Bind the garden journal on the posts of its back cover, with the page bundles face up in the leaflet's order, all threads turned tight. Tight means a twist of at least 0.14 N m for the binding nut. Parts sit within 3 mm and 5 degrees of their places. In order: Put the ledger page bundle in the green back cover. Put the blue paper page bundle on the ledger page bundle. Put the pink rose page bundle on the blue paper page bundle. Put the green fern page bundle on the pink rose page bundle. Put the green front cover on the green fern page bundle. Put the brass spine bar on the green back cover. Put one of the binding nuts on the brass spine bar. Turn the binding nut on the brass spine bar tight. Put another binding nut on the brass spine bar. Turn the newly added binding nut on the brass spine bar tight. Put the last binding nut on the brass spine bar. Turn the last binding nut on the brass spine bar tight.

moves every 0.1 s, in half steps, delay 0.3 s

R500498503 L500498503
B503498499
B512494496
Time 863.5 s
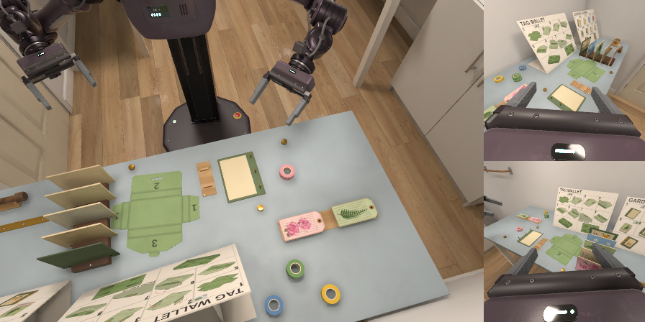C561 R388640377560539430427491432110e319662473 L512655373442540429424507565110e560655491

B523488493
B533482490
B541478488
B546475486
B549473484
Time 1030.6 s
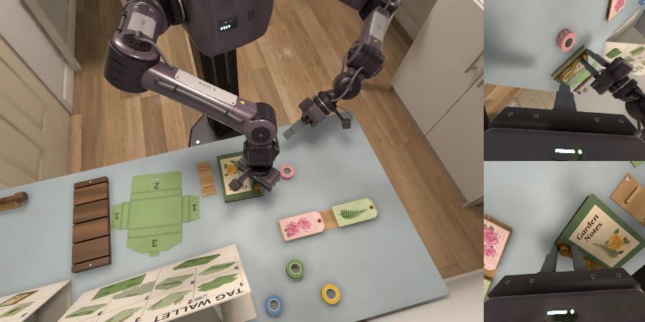C561 R505703341500600500411500545027e442601365 L526686374427559465481434427000e601648470

R498498501500392500500e506502500
R498498501500392500500e506502500
R500498503500392500500e504506499
R500498503500394500500
R497500503500394500500e504504499
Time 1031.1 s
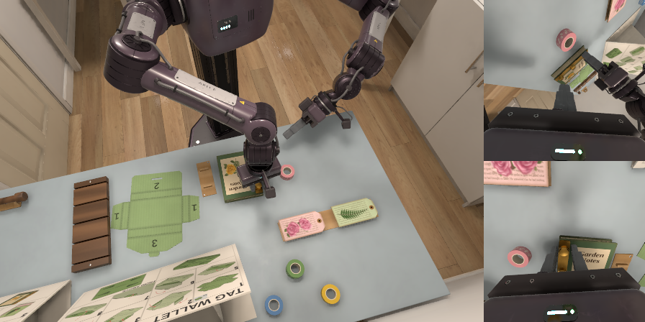C561 R505703341500600500411499454027e442601365 L526686374427559465481434427000e601648470

R497498503500392500500e503508497
R498500501500392500500e504506499
R498498501500392500500e507506499
R498498501501392502500
R498498501500394500500e507504499
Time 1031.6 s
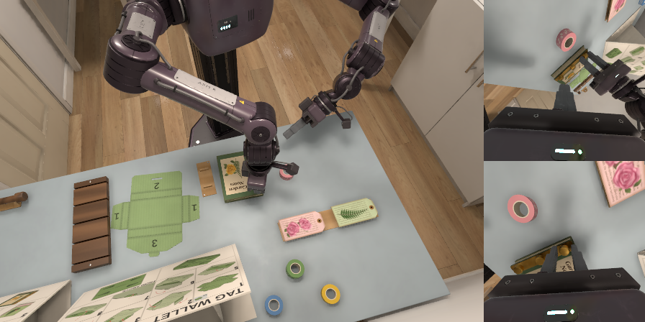C561 R505703341500600500505500400027e442601365 L526686374427559465481434427000e601648470

R498498501500394500500
R497500503500400500500
R498498501500438500500
R498498501500480500500
hold
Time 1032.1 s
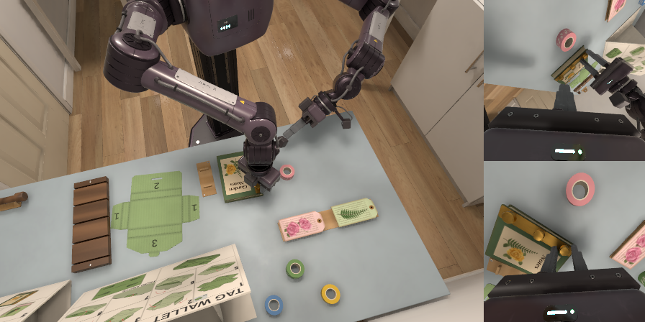C561 R505703341500600500587500451027e442599365 L526686374427559465481434427000e601648470

R498500501500500500473
hold
hold
hold
hold
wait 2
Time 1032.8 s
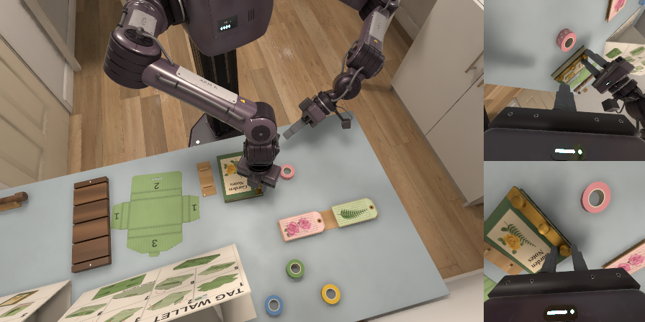C561 R505703341500600500591500460020e443598366 L526686374427559465481434427000e601648470

hold
R498498501500546500500
R498498501500592500500
R498498501500606500500
R498498501500606500500
R500498503499606498500
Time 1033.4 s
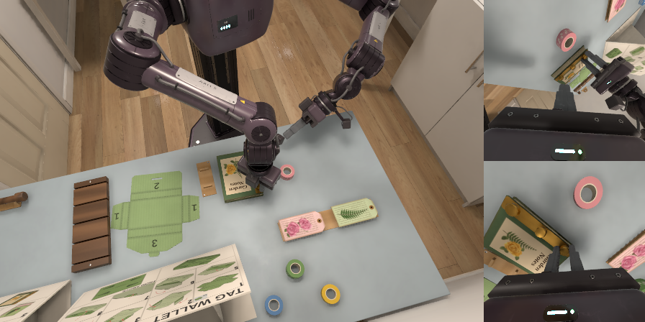C561 R505703341499600500572500431018e442601365 L526686374427559465481434427000e601648470

R500498503499608498500
R498498501500608500500
R498498501500606500500
R498498501499606498500e504508499
R498498501499608498500e506500500
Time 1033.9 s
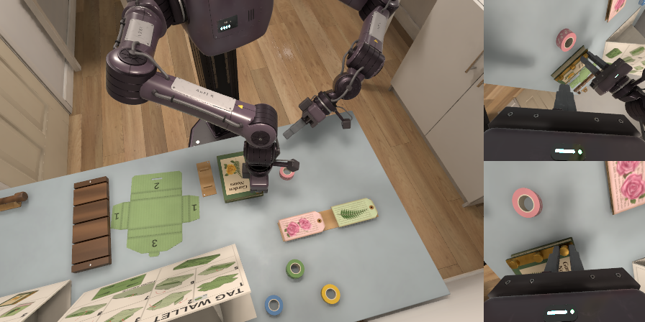C561 R505703341499600500487500401018e440607363 L526686374427559465481434427000e601648470

R498498501500608500500e508500501
R498498501500606500500e506502500
R498498501498606501500e506500500
R498498501498608501500e506502500
R497498503498608501500e506500500
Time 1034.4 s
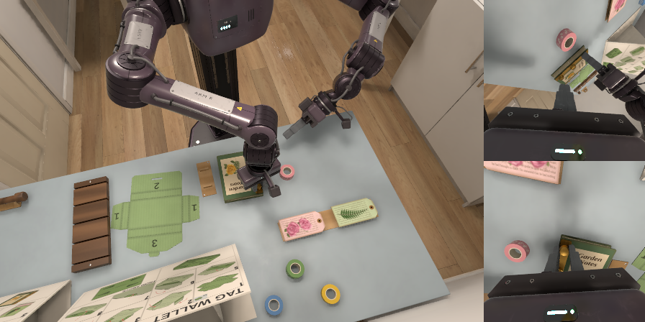C561 R505703341500600500408500460018e439610363 L526686374427559465481434427000e601648470

R497498503500608500500e506500500
R500498503499606498500e506500500
R500498503499606498500e506502500
R498500501500606500500e508500501
R498500501500608500500
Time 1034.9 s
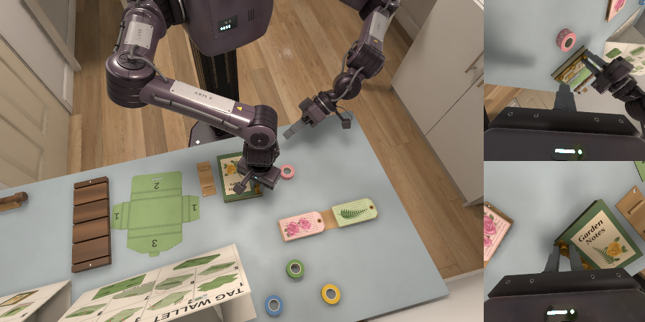C561 R505703341500600500426500567018e439609363 L526686374427559465481434427000e601648470

R498500501500608500500e504508499
R497500503500606500500e506500500
R497500503500606500500e506500500
R497500503500608500500e506502500
R498500504500608500500e506502500
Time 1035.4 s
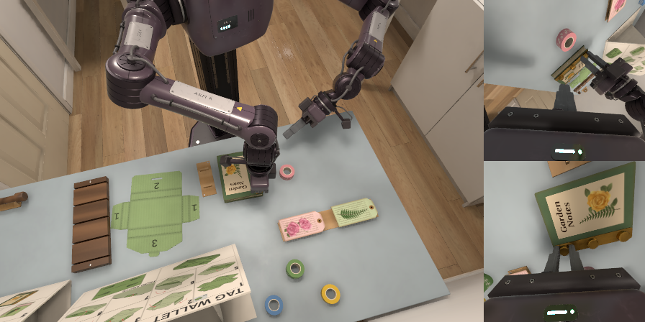C561 R505703341500600500509500600018e439610363 L526686374427559465481434427000e601648470

R498500504500606500500e507506499
R500500503498606501500
R498500501498600501510e503520497
R498500501499562498509
R498500501500520500500
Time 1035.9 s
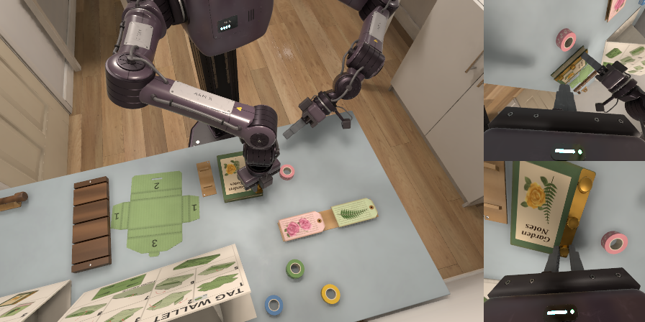C561 R505704341500600500590500543018e439610363 L526686374427559465481434427000e601648470

hold
R498498501500492500500
R498498501500454500500
R500496503500412500500e508480503
R500496503500396500500
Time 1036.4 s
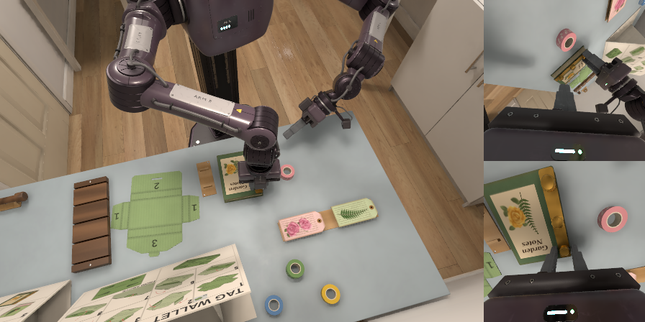C561 R505704341499600500600501509027e438612362 L526686374427559465481434427000e601648470

R498496501500394500500
R498496501502392499500e512478505
R498498501500392500500
R500498503500392500500e515474508
R500496503500392500500
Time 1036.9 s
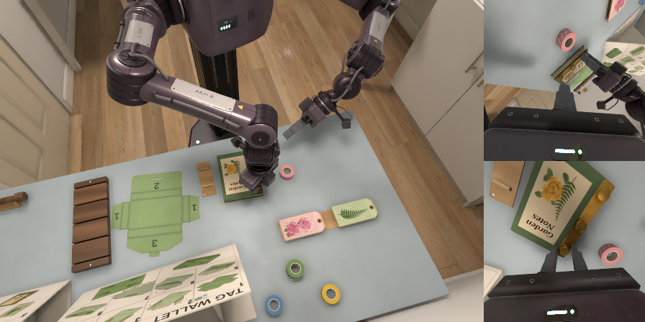C561 R505703341499600500560500580027e439608363 L526686374427559465481434427000e601648470

R498496501500392500500
R498498501500394500500e507494502
R498500501500394500500e503508497
R497500503500392500500
R496498501500392500500e506502500
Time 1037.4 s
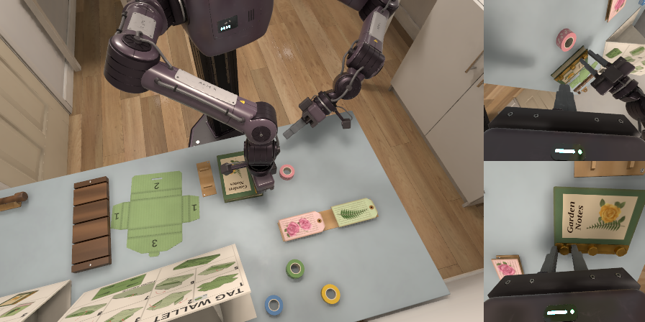C561 R505703341499600500460500592027e442601365 L526686374427559465481434427000e601648470

R498498501500392500500
R498500501500392500500e507506499
R500498503500392500500e503508497
R498498501500394500500
R498498501500394500500e504506499
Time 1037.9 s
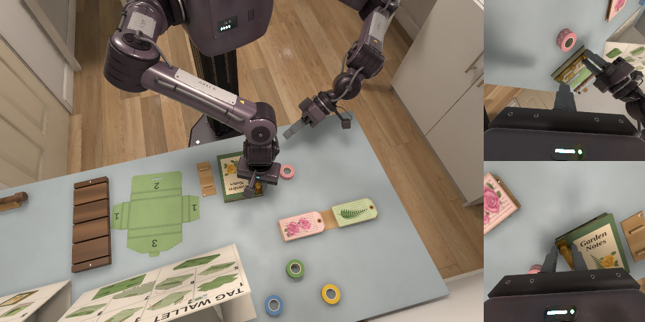C561 R505703341499600500401500512027e442600365 L526686374427559465481434427000e601648470

R500498503500392500500
R498500501500392500500e506502500
R498498501500392500500e504506499
R497498503501392502500e504504499
R498498501500392500500e504506499
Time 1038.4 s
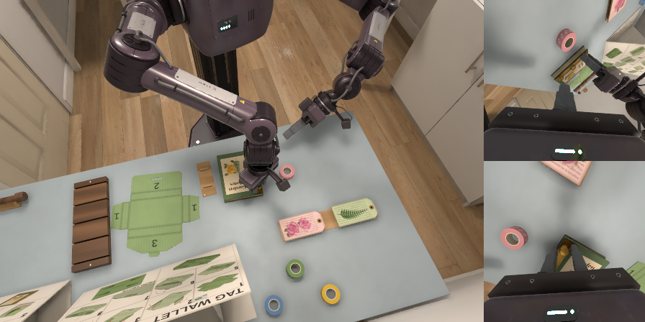C561 R506703341500600499448499415027e442600365 L526686374427559465481434427000e601648470

R498500501500392500500
R497500503500394500500e506502500
R498498501500392500500
R498498501501392502500
R498496501501400502500
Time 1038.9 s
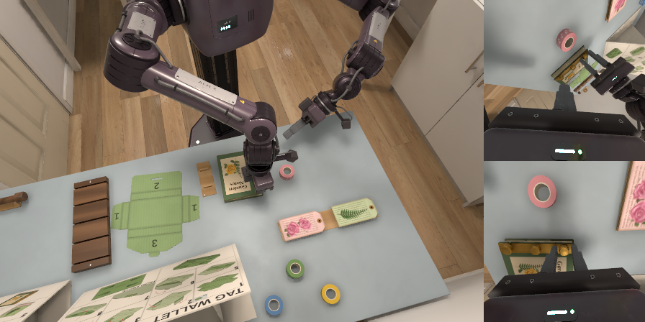C561 R505703341500600499538500408027e442600365 L526686374427559465481434427000e601648470

R498498501500440500500
R498498501500480500500
hold
R498500501500500500473
hold
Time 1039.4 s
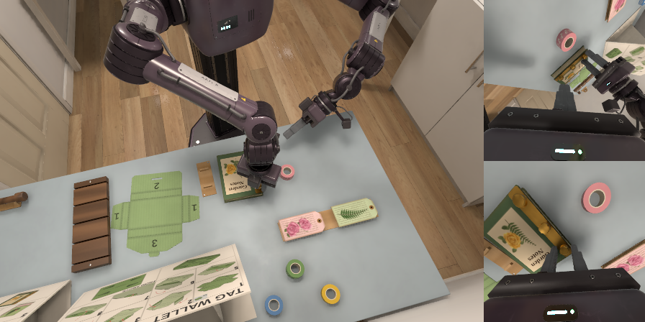C561 R505703341499600500593501463027e444596367 L526686374427559465481434427000e601648470

hold
hold
hold
hold
R498498501499546498500 L475502498484506500500
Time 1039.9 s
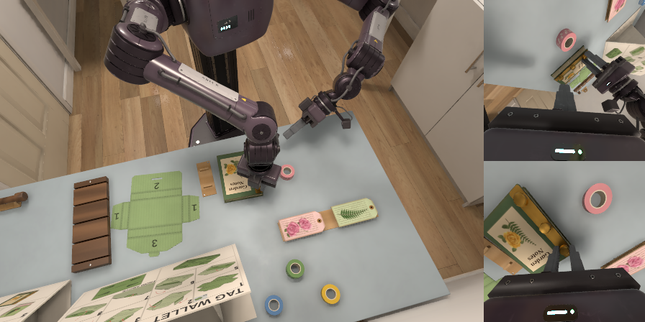C561 R505703341499600500593501463019e444597367 L526686374427559465481434427000e601648470

R498498501499590498500 L451506495467514502500
R498498501499602498500 L434516491452520500500
R498498501499604498500 L428524491441520499500
R498498501499604498500 L430524492442518500500
R498498501500604500500 L440520492451514498500
R498498501500602500500 L455518491467508499500
